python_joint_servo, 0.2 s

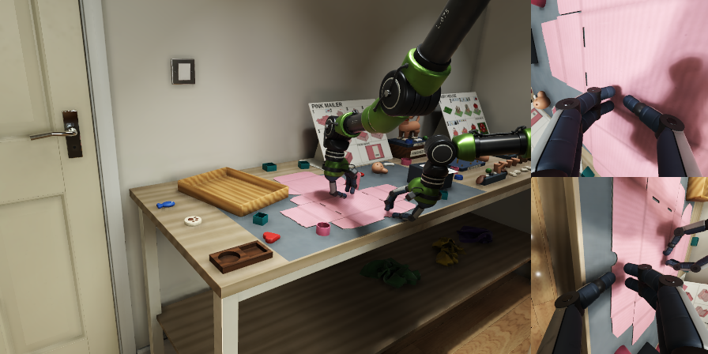R joints -41 -13 93 -2 -77 31, 389 -19 823, 67 13 -73, 72 13 68, 12, tips 0 -14 145, 12 15 147, -12 15 147. L joints -18 27 44 -7 -74 -70, 573 -4 824, 0 -54 -84, 0 84 -54, 11, tips 0 14 144, 12 -14 146, -12 -14 146. Torso joints 764. Base. Camera -257 910 1277, 78 -54 -32, -56 -83 3
right.servo_j([-0.715, -0.232, 1.620, -0.027, -1.343, 0.537])
right.gripper.move(0.012)
right.move_thumb(0.000, -0.014, 0.145)
right.move_index(0.012, 0.015, 0.147)
right.move_middle(-0.012, 0.015, 0.147)
left.servo_j([-0.317, 0.480, 0.773, -0.121, -1.294, -1.214])
left.gripper.move(0.011)
left.move_thumb(0.000, 0.014, 0.144)
left.move_index(0.012, -0.014, 0.146)
left.move_middle(-0.012, -0.014, 0.146)
torso.move(0.764)
base.move(0.000, 0.000, 0.000)

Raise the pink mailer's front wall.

right.servo_j([-0.688, -0.210, 1.603, -0.024, -1.349, 0.509])
right.gripper.move(0.014)
right.move_thumb(0.000, -0.016, 0.145)
right.move_index(0.012, 0.014, 0.147)
right.move_middle(-0.012, 0.014, 0.147)
left.servo_j([-0.318, 0.488, 0.728, -0.123, -1.259, -1.208])
left.gripper.move(0.043)
left.move_thumb(0.000, 0.045, 0.150)
left.move_index(0.012, -0.015, 0.146)
left.move_middle(-0.012, -0.015, 0.146)
torso.move(0.763)
